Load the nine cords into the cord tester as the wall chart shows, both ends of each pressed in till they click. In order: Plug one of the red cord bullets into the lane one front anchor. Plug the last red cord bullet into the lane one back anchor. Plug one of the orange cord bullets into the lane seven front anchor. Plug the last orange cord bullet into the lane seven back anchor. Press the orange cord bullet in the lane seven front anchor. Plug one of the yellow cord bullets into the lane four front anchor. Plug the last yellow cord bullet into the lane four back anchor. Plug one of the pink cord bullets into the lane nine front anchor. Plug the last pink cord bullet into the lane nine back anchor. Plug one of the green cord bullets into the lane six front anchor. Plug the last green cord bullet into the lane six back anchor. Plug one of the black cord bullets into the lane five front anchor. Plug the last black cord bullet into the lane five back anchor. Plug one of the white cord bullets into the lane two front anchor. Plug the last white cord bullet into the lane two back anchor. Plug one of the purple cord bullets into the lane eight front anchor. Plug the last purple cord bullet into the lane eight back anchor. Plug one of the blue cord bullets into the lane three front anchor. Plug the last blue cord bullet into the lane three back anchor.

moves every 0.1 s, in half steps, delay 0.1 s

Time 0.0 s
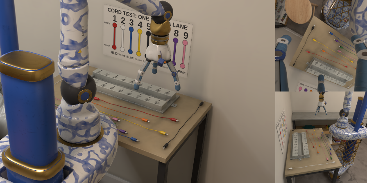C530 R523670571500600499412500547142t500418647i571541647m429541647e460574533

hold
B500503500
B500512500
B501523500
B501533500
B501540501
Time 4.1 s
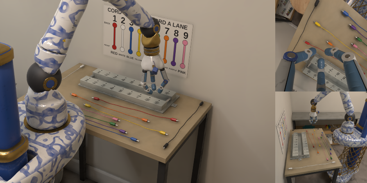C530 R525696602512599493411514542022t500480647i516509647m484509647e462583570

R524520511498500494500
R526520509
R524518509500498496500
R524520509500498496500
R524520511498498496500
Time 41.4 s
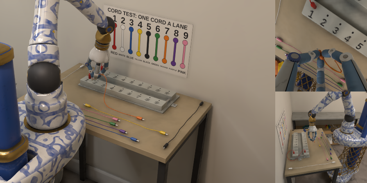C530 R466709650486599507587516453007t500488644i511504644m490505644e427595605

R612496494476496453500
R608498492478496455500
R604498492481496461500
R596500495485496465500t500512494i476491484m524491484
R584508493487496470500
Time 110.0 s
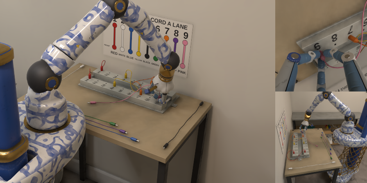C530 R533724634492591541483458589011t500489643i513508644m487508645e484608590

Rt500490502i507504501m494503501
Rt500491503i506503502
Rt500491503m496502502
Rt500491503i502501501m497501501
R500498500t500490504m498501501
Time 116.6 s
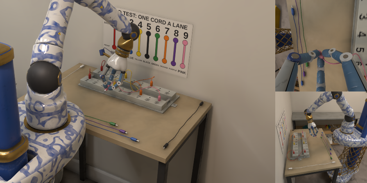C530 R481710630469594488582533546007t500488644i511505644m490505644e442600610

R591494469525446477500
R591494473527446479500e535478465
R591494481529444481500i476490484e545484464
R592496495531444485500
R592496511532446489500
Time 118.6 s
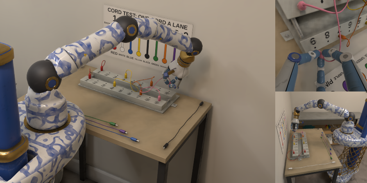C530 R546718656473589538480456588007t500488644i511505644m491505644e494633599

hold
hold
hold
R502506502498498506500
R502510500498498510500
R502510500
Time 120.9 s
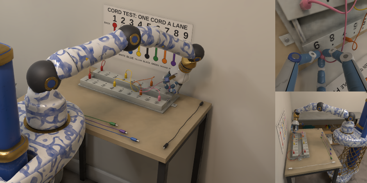C530 R546724656469588537481456588007t500490643i512505645m491506644e497641598

Rt500491502i503504500m494503501
Rt500488503i508507502m489506503
Rt500487503i509507502m488507502
Ri508506502
R500502500t500490502i503502500m497502500
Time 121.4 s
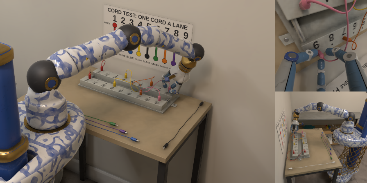C530 R546723656469588537481456588025t500482645i519511646m481511647e497641598

R500500500t500490503i501500500
R500488498t500490503
R500472498t500496502i498499500m502499500
R494450494498496498500t500504500i496498500m504498500
R484438487496492496500m504498500
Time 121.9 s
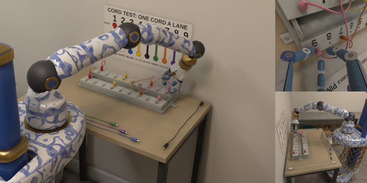C530 R546719656469588537481456588032t500474647i520511646m480512647e497639598

R459450463490486492500t500506500i497498500m504498500
R436468442486480488500t500501500i499499500m501499500e438400512
R418488431479472485500t500501500i499499500m501499500e424402513
R409504425475468483500t500501499m501499499e420412509
R409510421473464479500i499500500
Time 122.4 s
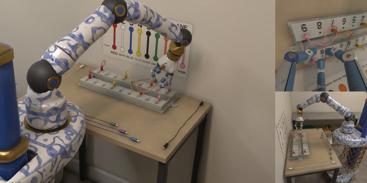C530 R531710643474594521461470587023t500480647i517509646m484510647e484616599

R409512421473460475500
R409512423475460473500t500501500
R409514423477460471500
R409514423479462471500
R411512425481464473500
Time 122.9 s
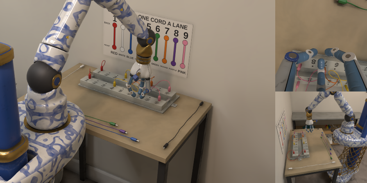C530 R508714621496600496429500571020t500482646i516509646m485509646e461596597

R417512429485468475500t500500501m500500501e415464485
R426512435487472478500t500499500i499499499e422474489
R434514442491478482500t500501500i499499500
R442516450494484486500t500499500i500500501
R457522461496490490500t500500501i501500501
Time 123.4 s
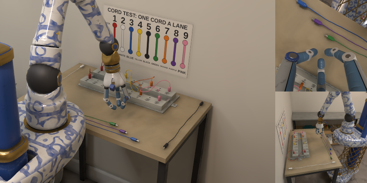C530 R490717604517598489416520551020t500482646i515509646m484509647e441586592

R469526473496494494500
R483528485496496496500
R494526494
R498516498
R500504500
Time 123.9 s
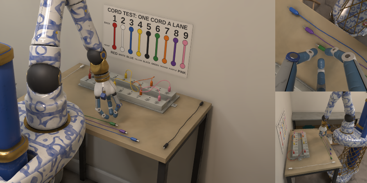C530 R483724598523596487415527545020t500482647i516509647m484509647e436588596

Rt500500499
hold
R500502500
R500516500
R502530500502502502500
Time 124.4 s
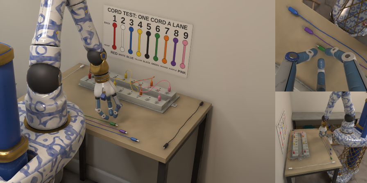C530 R483724598523596487415526545020t500482646i516509647m484509647e437589597

R502530502
R500524500
R498518500
R502512500
R504506498
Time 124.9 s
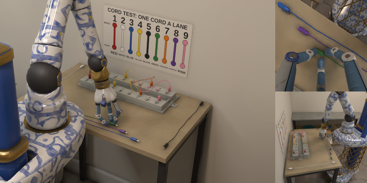C530 R483731598522597487415525546020t500482646i516509647m484509647e442593602

R504504496498500498500
R504506496492500486500t500499501
R504510498485500475500t500500501i497499500m502499500
R502510498483500469500t500498501i496498500m504498500
R506510498483500469500i496499501
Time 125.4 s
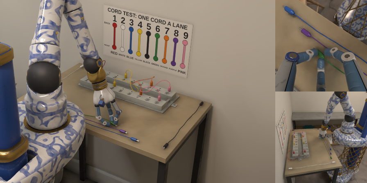C530 R484732597534592481419539544016t500483646i514507646m486507646e432598609

R508508498489498478500t500501500i500501500m500501500
R508506498t500505498i498501499m502501499
hold
hold
R502496498i497500500m501500500
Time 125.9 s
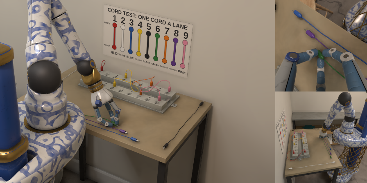C530 R485732596545586476424551540012t500483646i512505645m488506644e416608616

R502486498
R502476498i497499499m502499499
R500468500t500501500i496498498m503498499
R500462502
R500460500
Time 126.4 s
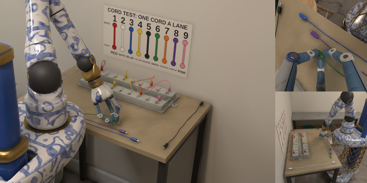C530 R486727596545586476424551540012t500485645i512506645m488506645e414604613

R500474498m504499498
hold
hold
hold
hold
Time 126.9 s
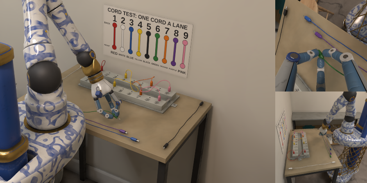C530 R486722596545586475424551540011t500485645i512506645m488506645e412600608

R504486510500502502500i496499498
R509474524502506504500t500506498i490496495m509496496e504484486
R516472543506514512500t500513493i482491488m518491489e531478485
R522476563511522522500t500516491i477488484m522489485e566474486
R533478577517532529500t500516491i477488483m523489484e592476487
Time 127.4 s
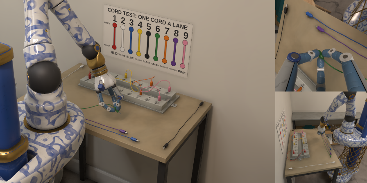C530 R487717603537589475424545548008t500487644i511505645m489505645e415597606

R535478583525540533500t500515492i478489484e602484488
R535480585531544537500t500514492e602490488
R533480583535544537500
R533482579539544533500i478490484
R531482577541544529500
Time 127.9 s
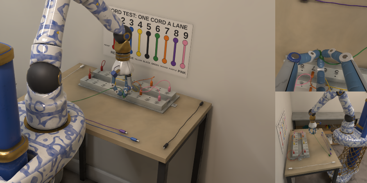C530 R495713626501600492441507580007t500488644i510504644m489505644e439594604

R531482575541544527500
R529486573539540523500
R526494569537534517500e542512495
R522504563532530511500
R516522543524524507500i477491485
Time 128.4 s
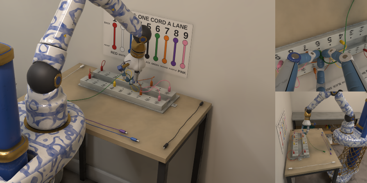C530 R502709647485595528475469592007t500488644i510504644m489505644e455596601

R509536524516516505500
R504538510510508502500
R500530502506504500500t500516491i478488485m523488484
R498516498
hold
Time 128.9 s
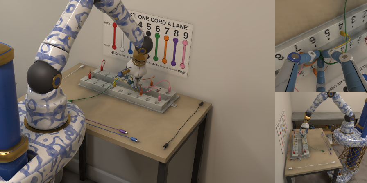C530 R503717652486591539485459590007t500488644i510504644m489505644e462601602

R500502500
hold
R500500500498500500500
R500504498494500500500
R498508498490500498500
R498508500
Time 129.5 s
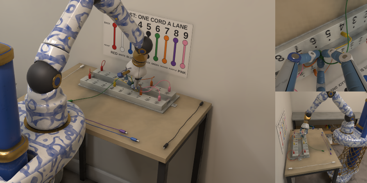C530 R503718652486591538485460591007t500488644i510504644m489505644e462601603

R500506500
R500510500
R500512500
R500508500
hold
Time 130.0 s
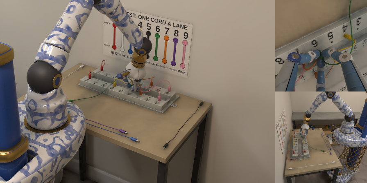C530 R503720652486593535485463592007t500489644i510504644m489505644e462603605

hold
R500510500
R500516500
R500522500
R500522500
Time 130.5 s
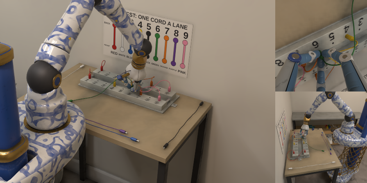C530 R503722651486593535485463592006t500489644i510505644m490506644e462603605

R500520500
hold
hold
R500506500t500514492i479489485m521488485
R502500500t500506496i487494492m513492492
R502500500t500493501i503503500m497501500
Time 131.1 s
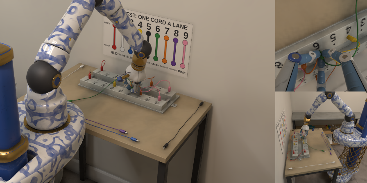C530 R503723651486593535485463592006t500489644i510505644m490506644e463604605

Rt500488503i510507502m490506502
Rt500487503i510508502m489507502
Rt500491502i509506502m490506502
Rt500493502i504502501m496502501
R500498500t500494502i501500500
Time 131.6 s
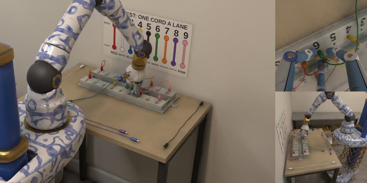C530 R503723651486593535485463592028t500480645i520512646m480512646e463604605

R500484498t500493502i499499500m501499500
R498468498500502500500t500498502i497499500m502499500
R490448498498506498500t500504500i496498500m504498500
R474438497494514498500t500506500i496497500m504498500
R440450490486526498500t500502499i498499499m501499499e417456487
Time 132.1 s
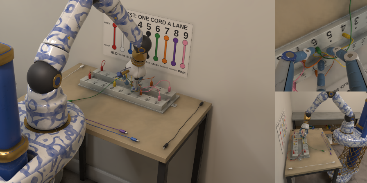C530 R503716651488593535487464592030t500476647i519511647m480511647e459600603

R411472485478540499500t500502499i498499499m501499499
R395492486472550499500t500502500i499499500m502499500
R395506484468554501500t500501500m501500500
R399512485468556505500
R401512485468558507500t500501500i499500500m501500500e401524525
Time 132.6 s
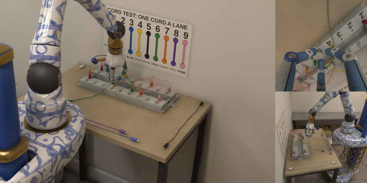C530 R481710647499598518522482596022t500481646i516509646m483510646e434591601

R403512485468558511500e411530527
R405512485470556513500
R407512485473552517500
R409512485477548517500
R417516485483542517500
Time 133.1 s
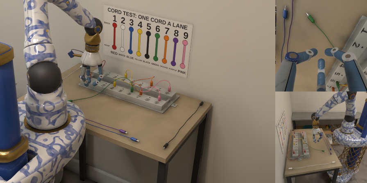C530 R455713642492599493568510573021t500482646i516509646m484510646e413597606

R427522487488534514500
R448532490492522512500
R466538493494514508500e491524520
R486536496496508504500
R494528498
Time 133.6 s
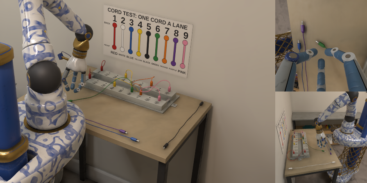C530 R438720639479597487583525549021t500482646i516509646m484510646e408602608

R500516498
hold
hold
hold
R500516502
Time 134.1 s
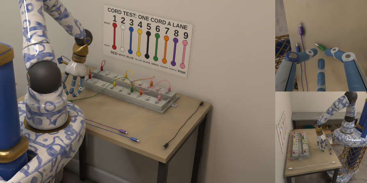C530 R437724639478597486584526548021t500482646i516509646m484510646e408604611

R498532502
R500534500
R500524500502500502500
R500516500
R500512498
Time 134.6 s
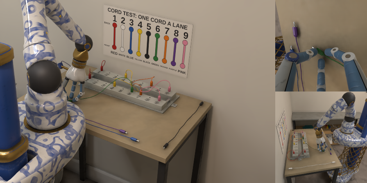C530 R437730639477596487583526549021t500482646i516509646m484510646e409608614

R496508498
R494504496498500502500
R494504496492500512500
R496508498485500525500t500501501i498499500m501499500
R498508498483500531500t500499500i496498500m503498500
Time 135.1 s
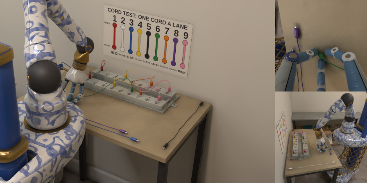C530 R436732638471594483582533547020t500483646i516509646m484510646e411609616

R496508496483500531500t500499501i497498501e543544537
R494508496489500520500i497499501m502499501
R494506496t500501500i500501500m499501501
Rt500505498i497500498m503500499
hold
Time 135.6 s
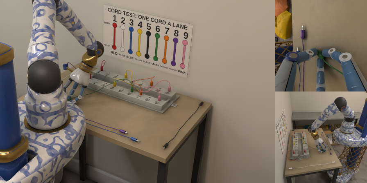C530 R435732637456586474574551543014t500482647i512505646m487506645e419617623

R498496498
R498484498t500503499
R500474500t500502499i496499499m503499499
R500468500m504498498
R500462500
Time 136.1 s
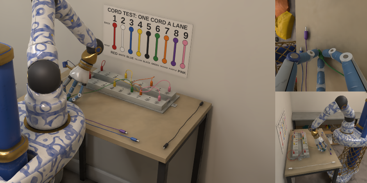C530 R435729637456586474574551543012t500485646i511506645m487507645e419614621

R500460500i496499498
R502474498t501500500m504499498
R500490500
Ri496500498
R500500500
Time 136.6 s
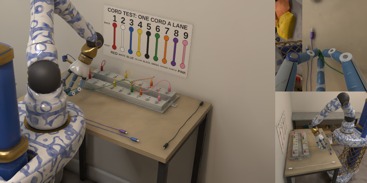C530 R435722637456586474574551543011t500485646i511505645m487506645e419609618

R502498498t500502499i494499497m507498497
R506484498500498500500t500509496i486494492m515494491
R516468497502496498500t500516491i478490485m523489484
R540464495504488492500i477489484m524488483e497480484
R566468490508478486500e502482486
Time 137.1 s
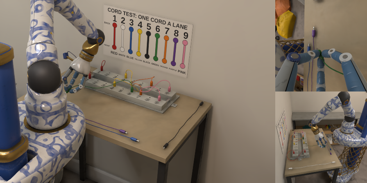C530 R437718637457587474574550545008t500488644i510505644m489506644e419607616

R586474487513466482500t500513493m523489484e505480484
R600480485517458477500i477491484
R603482482521452475500m523490484
R604484484525450475500
R602484492529448475500
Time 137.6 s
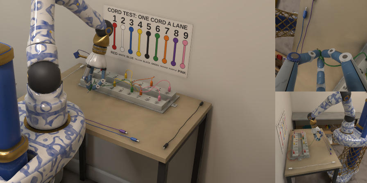C530 R463712633483596478559528576007t500488644i510504644m489505644e421601611

R598486505531446477500
R595488523533446481500
R591490539535446485500e557482478
R586492553536446489500i476492484m524490483
R578494563538448493500
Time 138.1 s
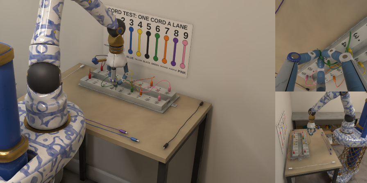C530 R488709639503600506517494598007t500488644i510504644m489506644e433593603

R575496575538450497500
R573496582536452499500
R567496584532458501500t500515491i478489485m521488486
R563498580528466503500e577546513
R555506572520476503500e563554522
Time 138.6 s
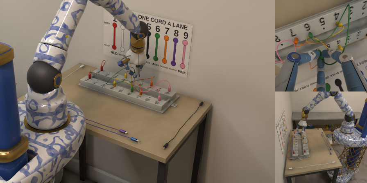C530 R507708661494594534476465591007t500488644i510504644m489505644e456597602

R546516562514486504500e549554524
R532530543508494502500
R517540525
R506538512
R502528502
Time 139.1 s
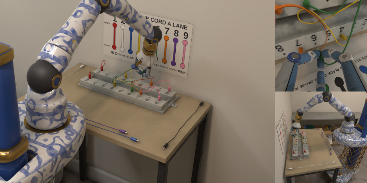C530 R516715673489591540468458585007t500488644i510504644m489505644e468611608

R500514500
hold
hold
hold
hold
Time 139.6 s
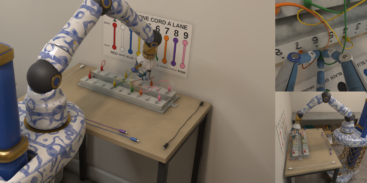C530 R516718673489591541468458585007t500488644i510504644m489505644e469613609

hold
hold
R500506500498500500500
R498510500496498502500
R498510502
R500508500
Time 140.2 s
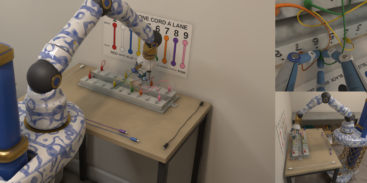C530 R515719673488591539468459585007t500488644i510504644m489505644e469614610

R500510500
R500512500
hold
hold
R500504500
